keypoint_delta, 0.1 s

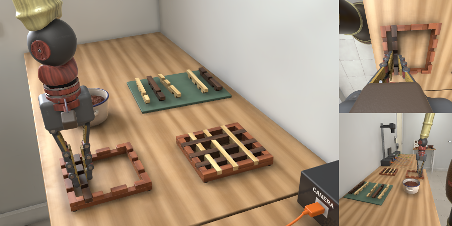R -205 486 663, 2 100 1, 94 -2 35, 14. Base. Camera 524, -2 47 88, 100 5 0

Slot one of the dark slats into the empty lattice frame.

R500501500486499494515499505 B500500500
